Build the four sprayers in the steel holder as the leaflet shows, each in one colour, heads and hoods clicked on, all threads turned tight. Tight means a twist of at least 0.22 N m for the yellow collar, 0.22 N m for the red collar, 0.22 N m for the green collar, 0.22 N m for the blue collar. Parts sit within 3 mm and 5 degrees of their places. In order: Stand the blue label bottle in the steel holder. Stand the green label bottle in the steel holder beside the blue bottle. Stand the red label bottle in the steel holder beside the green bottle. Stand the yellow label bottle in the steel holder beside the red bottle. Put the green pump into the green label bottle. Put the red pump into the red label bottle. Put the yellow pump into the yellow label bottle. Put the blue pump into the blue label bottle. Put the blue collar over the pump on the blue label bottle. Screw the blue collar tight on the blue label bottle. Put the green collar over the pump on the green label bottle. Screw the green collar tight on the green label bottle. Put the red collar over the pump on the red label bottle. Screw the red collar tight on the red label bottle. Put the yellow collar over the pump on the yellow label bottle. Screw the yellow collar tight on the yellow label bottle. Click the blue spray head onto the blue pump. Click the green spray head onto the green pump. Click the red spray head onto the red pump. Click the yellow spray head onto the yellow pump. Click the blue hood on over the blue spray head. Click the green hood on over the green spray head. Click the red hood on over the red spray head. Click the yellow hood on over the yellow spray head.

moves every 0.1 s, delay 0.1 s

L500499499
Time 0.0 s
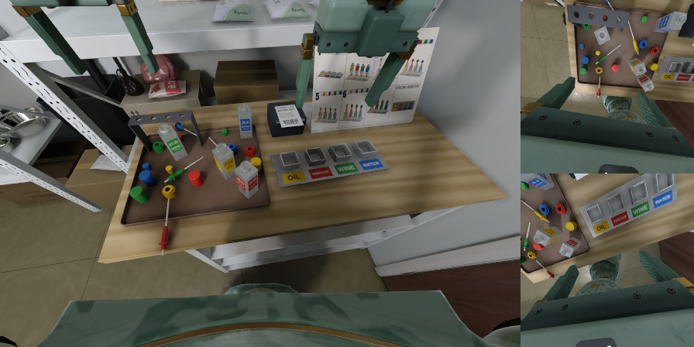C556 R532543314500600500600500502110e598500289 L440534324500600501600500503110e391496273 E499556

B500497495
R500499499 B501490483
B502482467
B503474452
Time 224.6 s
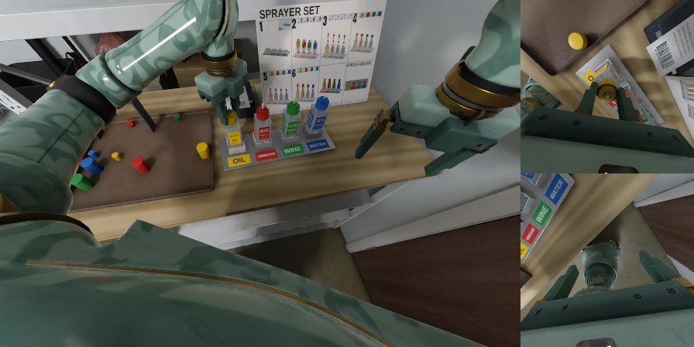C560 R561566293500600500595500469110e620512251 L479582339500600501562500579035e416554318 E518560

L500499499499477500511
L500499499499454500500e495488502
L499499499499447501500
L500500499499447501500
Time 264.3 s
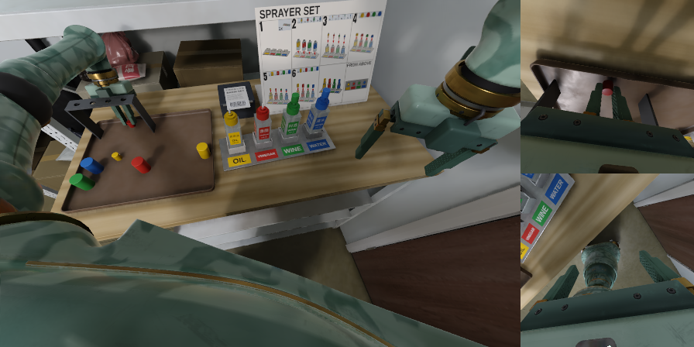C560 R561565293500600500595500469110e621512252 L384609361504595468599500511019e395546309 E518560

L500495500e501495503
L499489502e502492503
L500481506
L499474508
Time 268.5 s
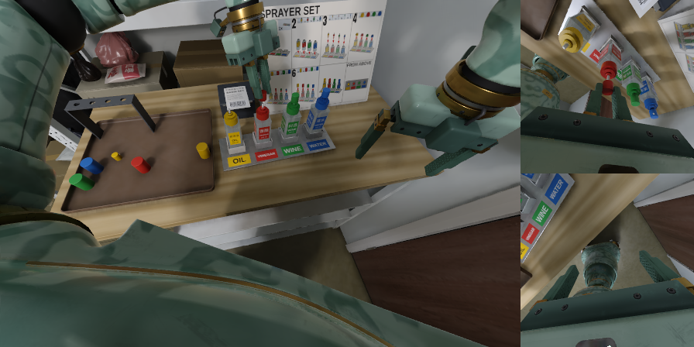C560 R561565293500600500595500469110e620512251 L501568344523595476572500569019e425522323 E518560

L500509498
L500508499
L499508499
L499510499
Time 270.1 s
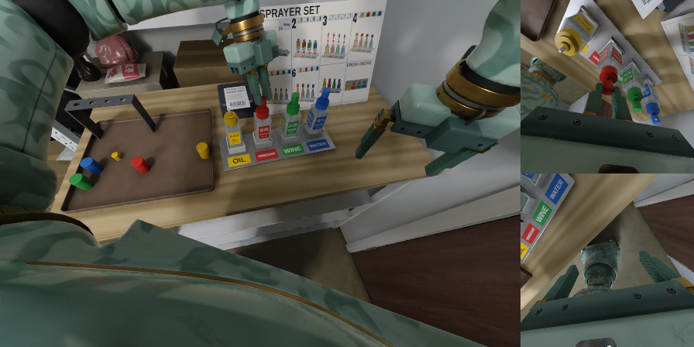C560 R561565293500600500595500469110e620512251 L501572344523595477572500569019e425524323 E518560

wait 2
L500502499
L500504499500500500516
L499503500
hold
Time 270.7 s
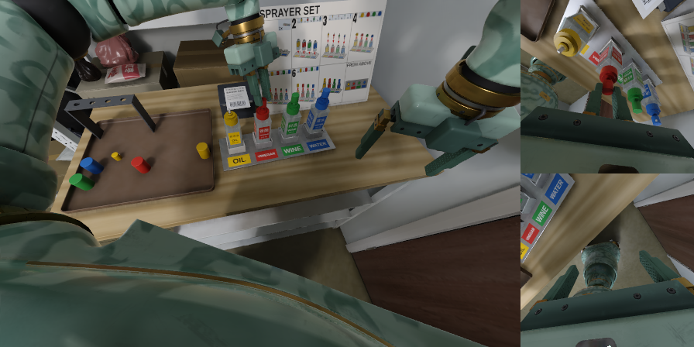C560 R561565293500600500595500469110e620512251 L501572344522595477572500569033e425524323 E518560

hold
L500498499
L499493501
L495487503
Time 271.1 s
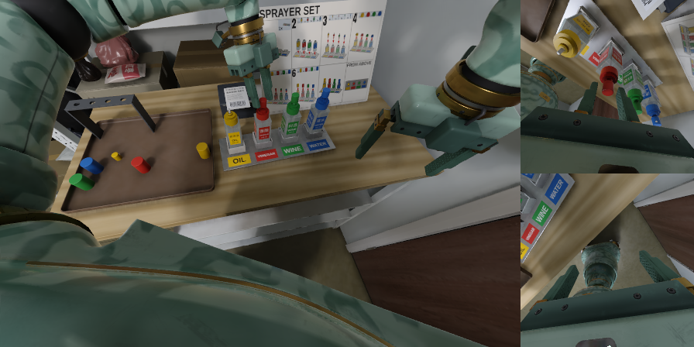C560 R561565293500600500595500469110e620512251 L501573344522595477572500569035e425524323 E518560

L485484502501501500500
L473485500501503501500
L459493496502505502500
L448501493503507503500
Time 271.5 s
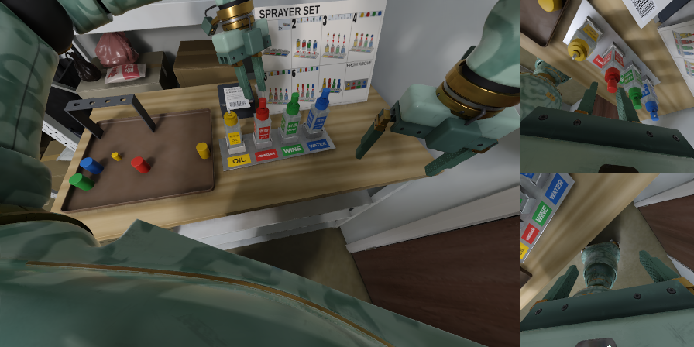C560 R561565293500600500595500469110e620512251 L494567345522595477573500568035e420521321 E518560

L441507491504508503500
L439510490504508504500
L439512490503508504500
L440513490503508503500
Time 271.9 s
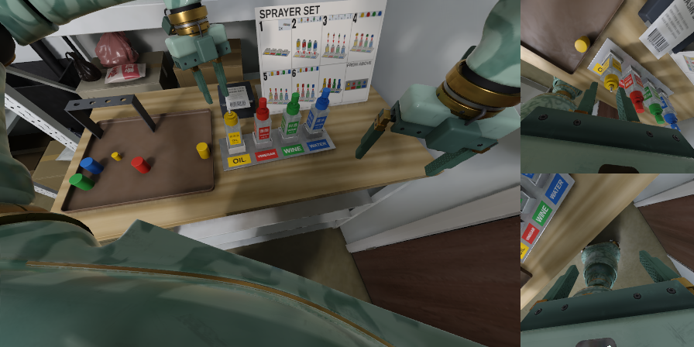C560 R561565293500600500595500469110e621512251 L470569341515597481580499560035e401523313 E518560

L440514489504508503500
L439514489504508503500
L440515490504508503500
L441516490504508503500
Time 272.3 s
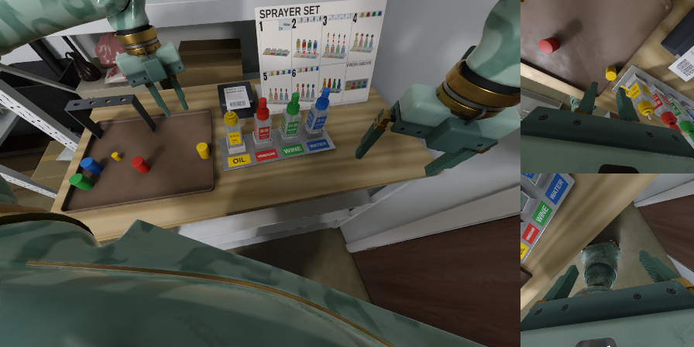C560 R561565293500600500595500469110e621512251 L443575336510599486587499550035e383528298 E518560

L441517490504508503500
L441518490505508503500
L441519489505508503500
L442520490504508503500
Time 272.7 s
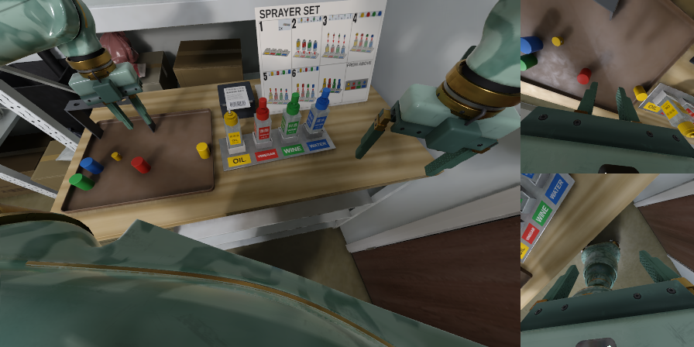C560 R561565293500600500595500469110e621512251 L417582332505600492592499539035e371533279 E518560

L445522491504508502500
L450523492505507502500e491507465
L463521493504505502500e494509474
L476518496502503501500e498504486
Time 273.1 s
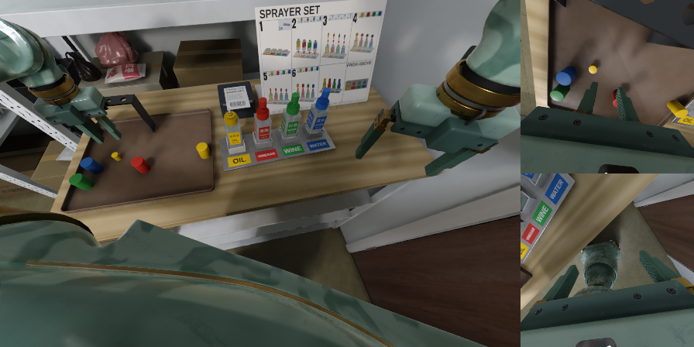C560 R561565293500600500595500469110e621512251 L393592327501600498596499527035e365535262 E518560

L487512498501502501500e498502492
L495507499501501501500
L499503500
L500501499
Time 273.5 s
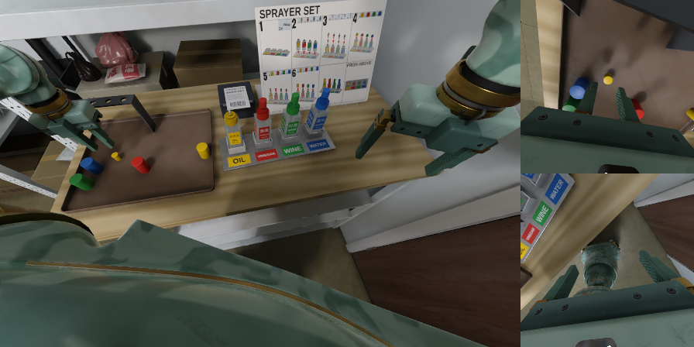C560 R561565293500600500595500469110e621512251 L386598326500600500597500524035e365537258 E518560

hold
hold
hold
L501505500
L502511501
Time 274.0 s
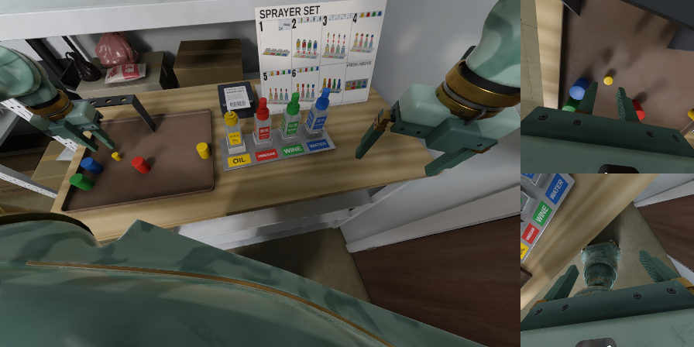C560 R561565293500600500595500469110e621512252 L386599326500600500597500524035e365537258 E518560

L501518501
L500523500
L500520499
L500513499
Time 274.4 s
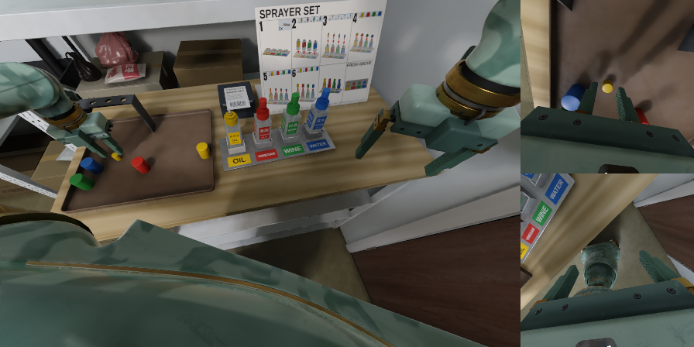C560 R561565293500600500595500469110e621512252 L387607327500600500597500524035e365537259 E518560

L500508500
L500505500
hold
hold
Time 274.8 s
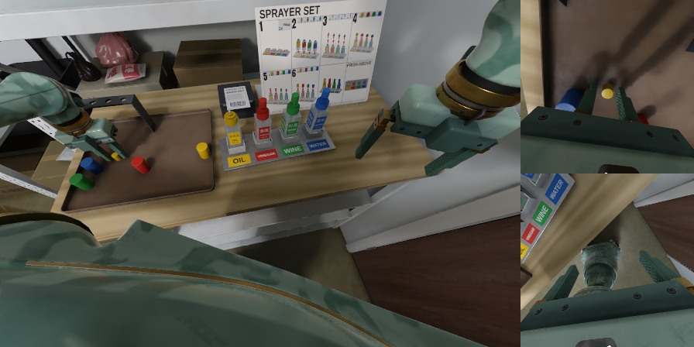C560 R561565293500600500595500469110e621512251 L386611327500600500597500524035e365537260 E518560

L501499499500499500466
hold
L500500500
hold
hold
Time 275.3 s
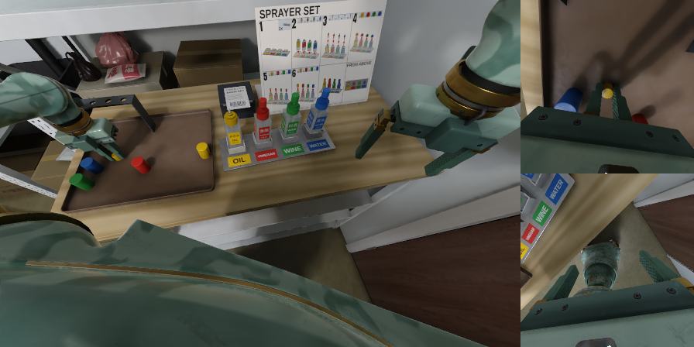C560 R561565293500600500595500469110e621512252 L387611327500600500597500525019e365537260 E518560

hold
L500496500
L500490500
L501482499
L506474500
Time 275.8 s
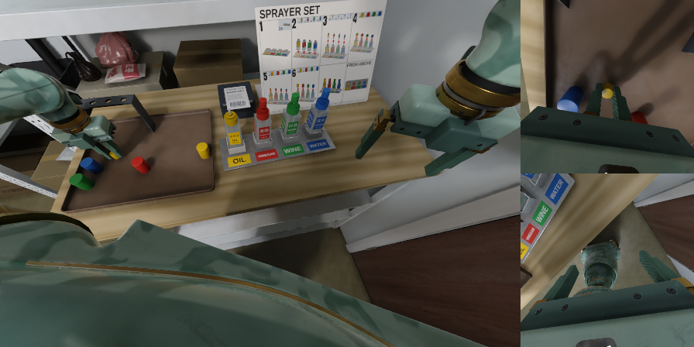C560 R561565293500600500595500469110e621512251 L387608327500600500597500525019e365537260 E518560

L520468502
L535465504e502499516
L546466505
L552469506
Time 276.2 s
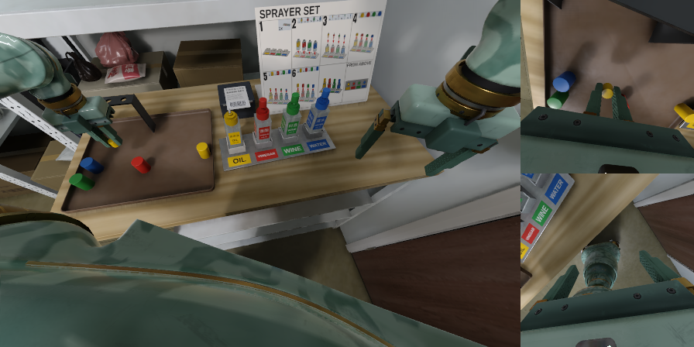C560 R561565293500600500595500469110e621512252 L398594328500600501597500525019e365536262 E518560

L555474506499501500500
L557476507
L557478507
L557480506
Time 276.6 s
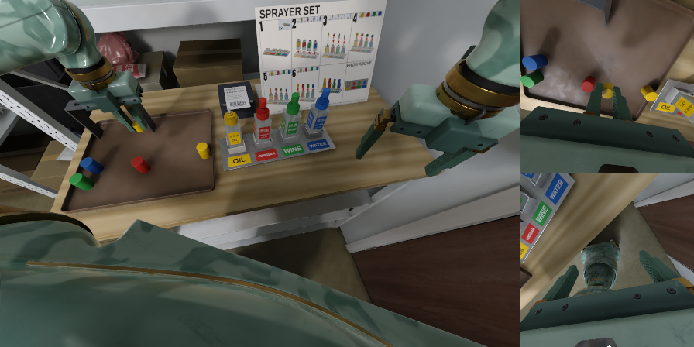C560 R561565293500600500595500469110e620512252 L422582332499600500597501524019e370533278 E518560

L557481506e530486545
L558481506e534482543
L558482507
L558484507
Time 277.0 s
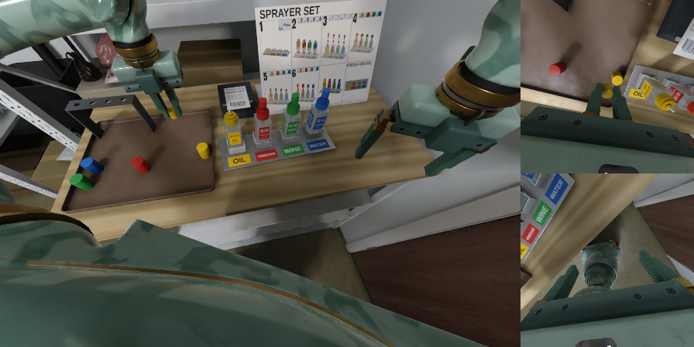C560 R561566293500600500595500469110e620512252 L448574335499600500597501524019e383527298 E518560

L557486507
L553489506
L543492505
L530495503500500499500
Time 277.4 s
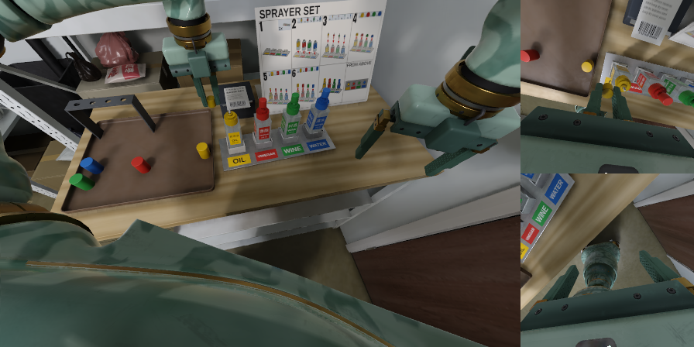C560 R561566293500600500595500469110e620512252 L472568338499600500597501524019e403520314 E518560

L517499502
L508501501
hold
L500500500
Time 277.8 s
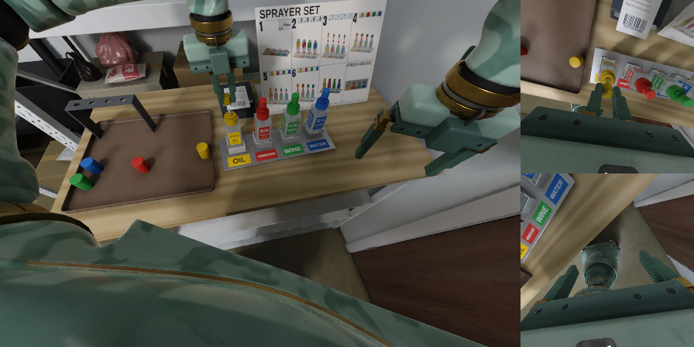C560 R561565293500600500595500469110e620512252 L479568339500600500597500524019e411519317 E518560

hold
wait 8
L500504499
L501508499
L501510499
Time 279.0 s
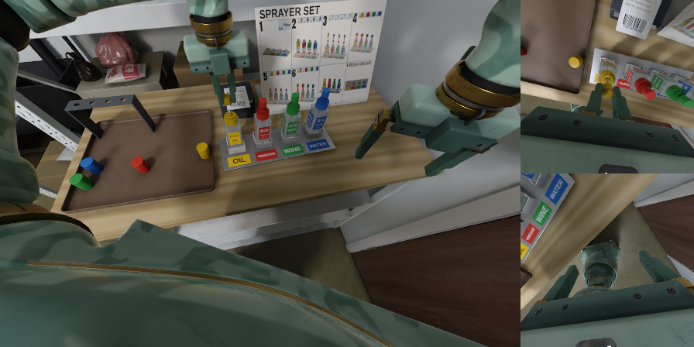C560 R561565293500600500595500469110e620512252 L479568339500600500597500524019e411519318 E518560

L500511499
L499511499
L500510499
L500511499
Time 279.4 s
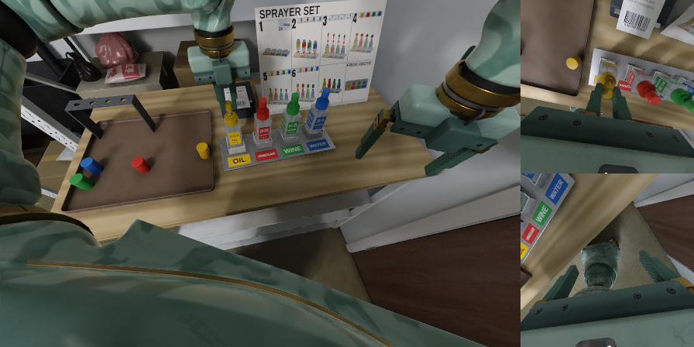C560 R561565293500600500595500469110e620512252 L479573339500600500597500524019e410522318 E518560

L500512500
hold
hold
L500502500
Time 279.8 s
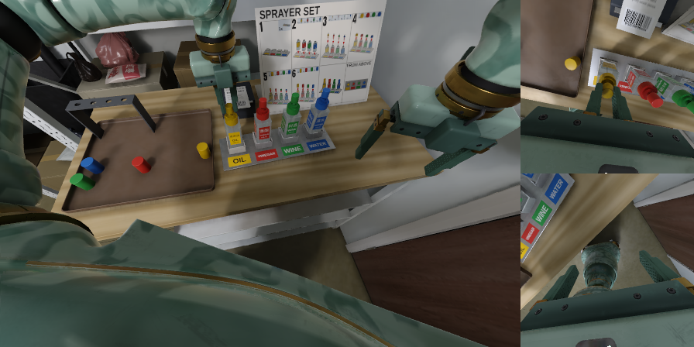C560 R561566293500600500595500469110e621513252 L480574339500600501597499524019e410523319 E518560

L500498499
L500496499
L500494499
hold
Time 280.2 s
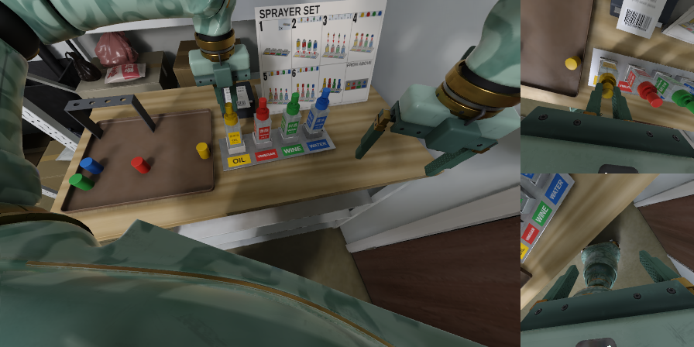C560 R561565293500600500595500469110e620512251 L479574339500600500597500524019e410522318 E518560

L500498500
hold
hold
hold
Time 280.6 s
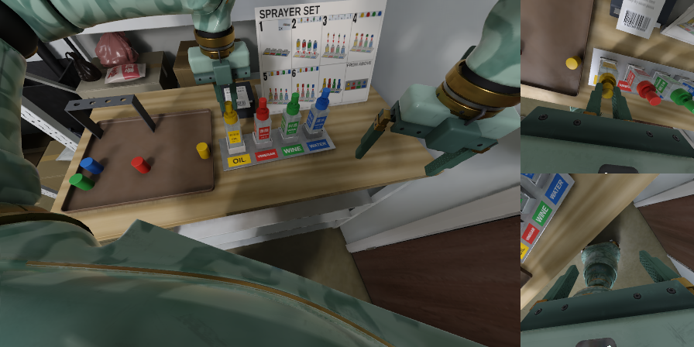C560 R561565293500600500595500469110e620512251 L479573339500600500597500524019e411521318 E518560

L500501499
L500504499500500500516
hold
hold
hold
